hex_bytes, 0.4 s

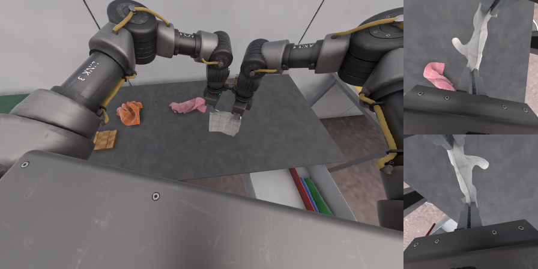R 165 516 398, 0 100 0, 38 0 93, 3. L 56 517 444, 1 100 0, -37 0 -93, 8. Base. Head 12 60. Camera 1523, 0 87 50, 100 0 0

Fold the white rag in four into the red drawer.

7FB8007FE800800800FFF8047FF802800800800F42805800547800800
